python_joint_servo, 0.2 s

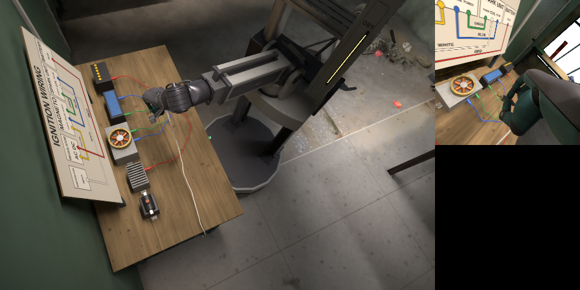R joints 12 104 30 -39 -95 77, 536 -237 1127, 4 -3 -100, -9 -100 2, 0, tips 18 38 104, 19 57 104, 7 33 70, -8 29 64, -17 31 56. Torso joints 698. Base. Camera 847 199 2019, -39 -18 -91, -66 74 14
arm.servo_j([0.211, 1.811, 0.030, -0.674, -1.654, 1.349])
arm.gripper.move(0.000)
arm.move_thumb(0.018, 0.038, 0.104)
arm.move_index(0.019, 0.057, 0.104)
arm.move_middle(0.007, 0.033, 0.070)
arm.move_ring(-0.008, 0.029, 0.064)
arm.move_little(-0.017, 0.031, 0.056)
torso.move(0.698)
base.move(0.000, 0.000, 0.000)

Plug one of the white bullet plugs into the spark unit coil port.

arm.servo_j([0.299, 1.739, 0.024, -0.630, -1.593, 1.381])
arm.move_thumb(0.019, 0.055, 0.091)
arm.move_index(0.022, 0.042, 0.093)
arm.move_ring(-0.008, 0.029, 0.063)
arm.move_little(-0.017, 0.031, 0.057)
